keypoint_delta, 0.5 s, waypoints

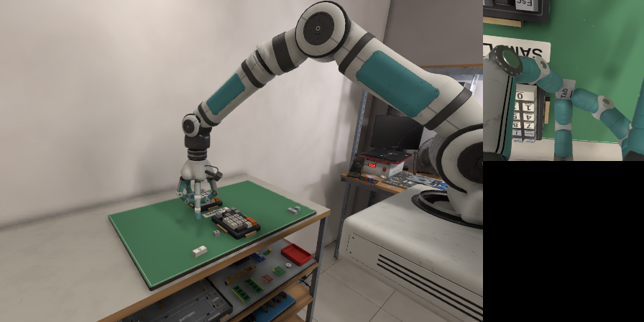R -127 356 734, 0 100 0, -99 0 14, 14, tips 0 -15 133, 102 -33 138, 9 13 132, -9 12 133, -102 -33 138. Base. Camera 415, 1 27 96, 100 -4 0

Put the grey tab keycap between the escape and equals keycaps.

R550503492488500525515500473t500502498i500500500m499499500r502497499l500500500 B500500500
